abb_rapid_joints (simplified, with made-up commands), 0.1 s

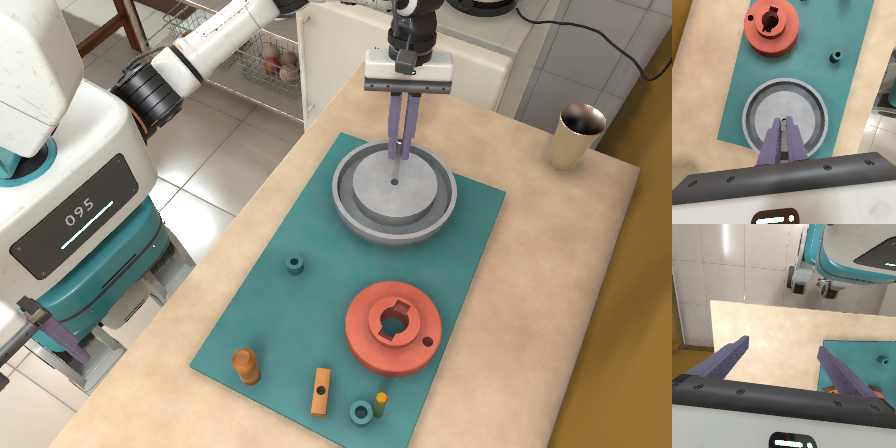R joints 151 46 -108 105 -43 107 -121, 324 -216 1223, 0 0 -100, 0 100 0, 128. L joints 138 64 -115 82 -62 100 -41, 463 395 1156, 13 -23 -97, -87 -50 0, 10. Torso joints 360. Camera 699 -155 1837, -30 45 -84, 83 55 0
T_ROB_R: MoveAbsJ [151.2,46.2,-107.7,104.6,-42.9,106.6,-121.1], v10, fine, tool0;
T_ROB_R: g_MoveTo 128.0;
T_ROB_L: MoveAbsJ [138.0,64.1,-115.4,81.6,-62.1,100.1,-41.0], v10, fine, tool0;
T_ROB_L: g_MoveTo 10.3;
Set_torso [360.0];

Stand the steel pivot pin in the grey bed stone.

T_ROB_L: MoveAbsJ [137.6,64.7,-115.5,82.3,-62.8,99.4,-40.9], v60, fine, tool0;
T_ROB_L: g_MoveTo 0.0;
